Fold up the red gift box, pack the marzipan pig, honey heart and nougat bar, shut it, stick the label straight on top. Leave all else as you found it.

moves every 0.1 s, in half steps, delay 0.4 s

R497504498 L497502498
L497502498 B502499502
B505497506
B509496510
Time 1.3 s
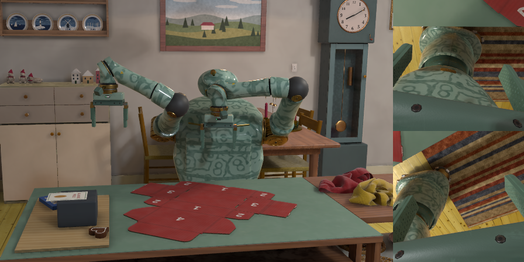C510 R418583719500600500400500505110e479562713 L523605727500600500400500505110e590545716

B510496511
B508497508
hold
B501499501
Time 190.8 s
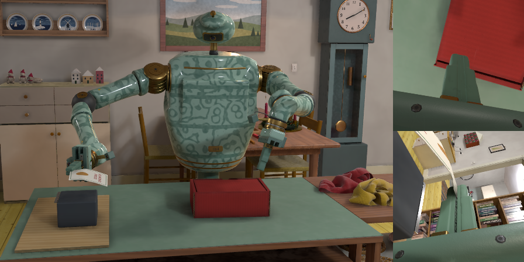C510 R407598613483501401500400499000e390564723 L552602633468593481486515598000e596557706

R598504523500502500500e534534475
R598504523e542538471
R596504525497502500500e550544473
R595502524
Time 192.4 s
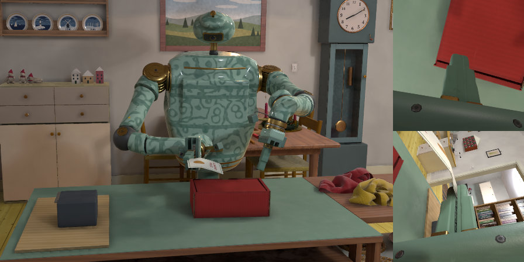C510 R494596637478500402500400500000e434595708 L552602633468593481486515598000e596557706

R507506500
hold
hold
R495522494500502500500
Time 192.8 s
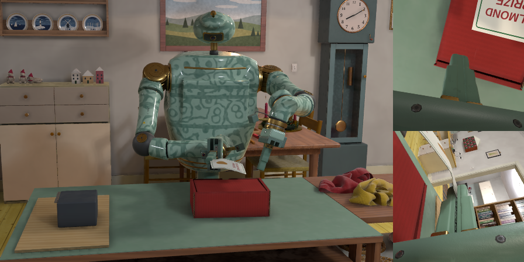C510 R511598642477500403500400500000e451599709 L552602633468593481486515598000e596557706

R493538490
R493540492500502500500
R496534495 L494504495
R497528498 L476506505
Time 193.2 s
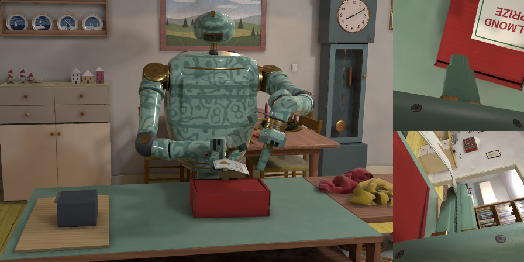C510 R512598643477500403500400500000e452599709 L552602633468593481486515598000e596557706

R497524500 L454508515
R498520503 L433512522
R498516506 L424518528
L443532520
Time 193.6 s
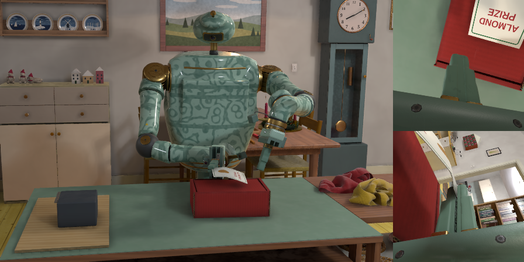C510 R512605642476500403500400500000e453601711 L552602633468593481486515598000e596557706

L468542509
R500504497 L487546500
L495542496
L496532495
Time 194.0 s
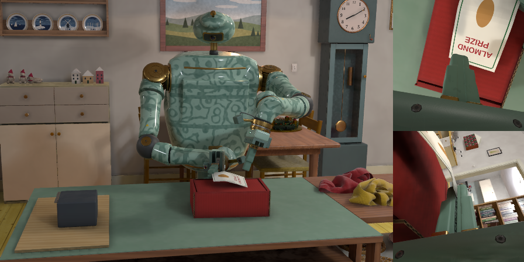C510 R511609643476500403500400500000e453602712 L541603637468593481486515598000e593560706

L498524493
L499522494
L501524496500500500500
R495502496500500500497
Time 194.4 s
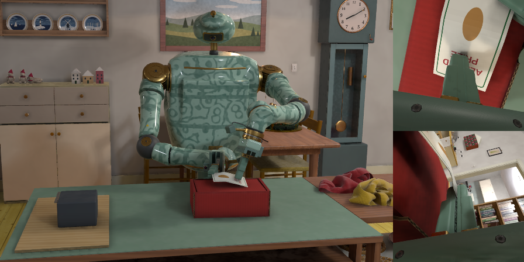C510 R511609643476500403500400500000e453602712 L535612640468593481486515598000e591565707

hold
hold
L505518494
hold
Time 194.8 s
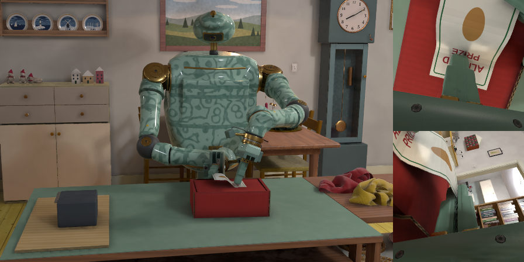C510 R512610643476500403500400500002e453602712 L535616640467593481486516598000e591566708

hold
R494496495498502499512
R492492497
R497496508e513502502
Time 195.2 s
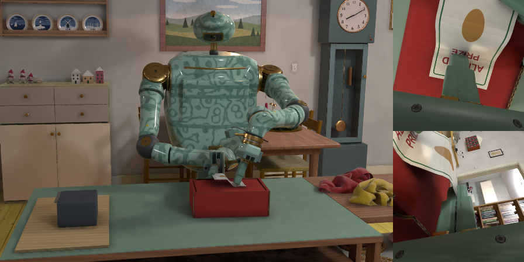C510 R512610644477501403501400499000e453602712 L535616640467592481486516598000e591567708

R502500517
R505502524
R507502530
R510500543
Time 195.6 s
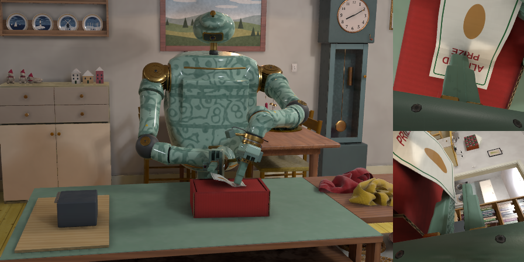C510 R511609644476500403501400500012e452602712 L535616640467592481486516598000e591567708

R512496551
R510494547
R507494538
R504498521
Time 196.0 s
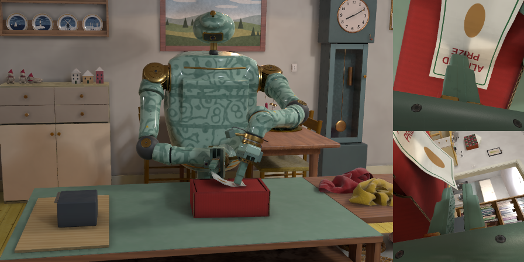C510 R513608651476500403500400500012e453604714 L535616640467592480486516598000e591567708

hold
hold
hold
hold
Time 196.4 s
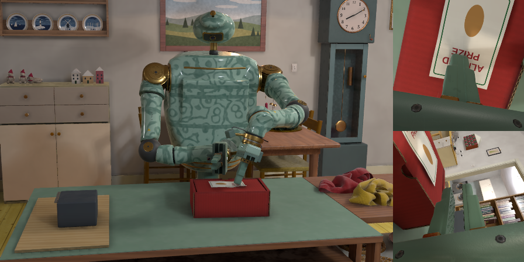C510 R515606661476500403500400500012e454608720 L535616640467592480486516598000e591567708

R499504494
hold
R499504494
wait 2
L502502494
L499488494
L482480494
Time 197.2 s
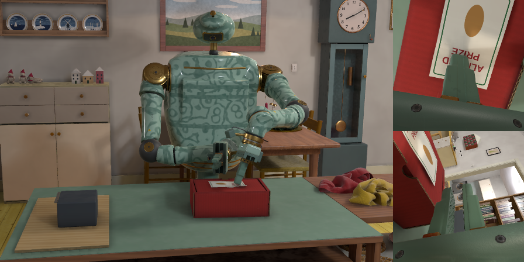C510 R515606662476500403500400500012e455608721 L535616640467592480486516598000e591567708

L465484494
L456496492
L457506490
L472516491
